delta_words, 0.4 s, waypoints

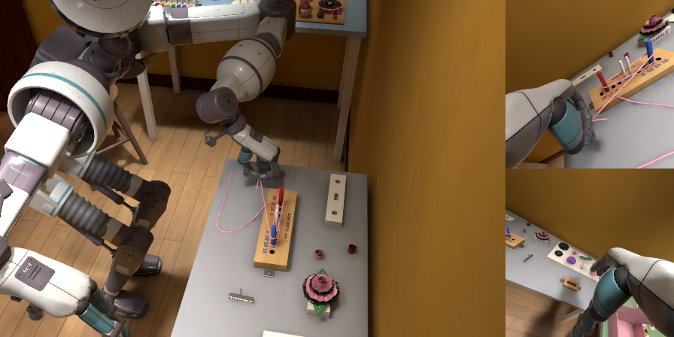R -268 671 363, 0 100 0, 96 0 -28, 119, tips 21 -14 152, 30 130 154, 6 130 155. L 19 948 956, 0 100 0, -99 0 15, 0, tips 24 -49 133, 28 -63 135, 9 -56 79. Camera 988, 0 69 72, 100 0 0

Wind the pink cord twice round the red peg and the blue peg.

R right 0 tipaway 0t500500500i500500500 L right 59 down 19 away 22 tipaway 0t503484490i504516489m500501501
